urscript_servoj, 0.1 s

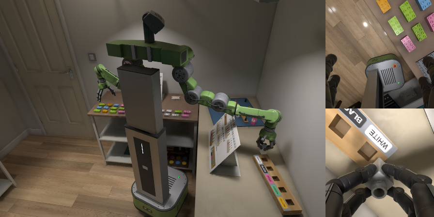R joints 83 26 44 20 149 108 -15, 158 -745 120, 6 -1 -100, 22 97 0, 6, tips 19 -12 146, 18 11 146, -18 11 146, -18 -12 145. L joints 91 -39 94 59 64 -153 136, 77 543 231, 0 0 -100, 96 -30 0, 126, tips 18 74 147, 18 -74 147, -18 -74 147, -18 74 147. Torso joints 778. Base. Camera -980 -699 1061, 71 45 -54, 50 -86 -5
servoj([1.4557, 0.4452, 0.7709, 0.3518, 2.5964, 1.8837, -0.2612]) # right
rq_move(243) # right
set_thumb([0.019, -0.012, 0.146]) # right
set_index([0.018, 0.011, 0.146]) # right
set_middle([-0.018, 0.011, 0.146]) # right
set_ring([-0.018, -0.012, 0.145]) # right
servoj([1.5826, -0.6752, 1.6427, 1.0341, 1.1238, -2.6666, 2.3796]) # left
rq_move(0) # left
set_thumb([0.018, 0.074, 0.147]) # left
set_index([0.018, -0.074, 0.147]) # left
set_middle([-0.018, -0.074, 0.147]) # left
set_ring([-0.018, 0.074, 0.147]) # left
set_torso([0.778])
set_base([0.000, 0.000, 0.0000])

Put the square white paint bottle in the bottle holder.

servoj([1.5145, 0.5613, 0.6425, 0.3151, 2.6262, 1.8110, -0.2869]) # right
rq_move(255) # right
set_thumb([0.018, 0.002, 0.139]) # right
set_index([0.018, -0.012, 0.135]) # right
set_middle([-0.018, -0.011, 0.135]) # right
set_ring([-0.018, 0.010, 0.135]) # right
servoj([1.5815, -0.6745, 1.6409, 1.0356, 1.1219, -2.6654, 2.3793]) # left
set_base([0.000, 0.000, -0.0005])
